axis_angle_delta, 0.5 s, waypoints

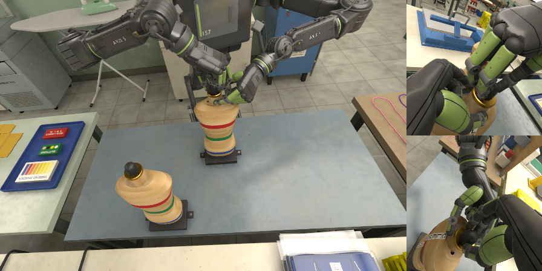R 424 -118 365, -1 -1 -100, 32 95 -2, 20, tips 14 28 124, 24 63 126, 6 63 126, -10 40 66, -21 39 59. L 425 -110 326, -29 -84 -45, -95 33 0, 21, tips 15 -23 124, 14 -73 125, 6 -45 63, -10 -43 56, -22 -42 51. Base. Camera 881 -232 738, -62 8 -78, 27 96 -11

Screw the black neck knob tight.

right position: 0.0 -0.2 0.0; rotation: 0.00 -0.03 -1.00 35.5; gripper: 0.3; thumb: 0.3 2.3 -0.7; index: -0.2 -1.2 -0.5; middle: -0.1 -1.2 -0.6; ring: 0.0 0.0 -0.5; little: 0.1 0.1 -0.4
left position: 0.0 0.0 0.0; rotation: 0.14 0.21 0.97 0.5; gripper: 0.6; thumb: 0.3 -2.1 -0.6; index: 0.4 2.2 -0.6; middle: 0.0 0.0 0.0; ring: 0.0 0.1 0.0; little: 0.0 0.0 0.0
base: 0.0 0.0 0.0
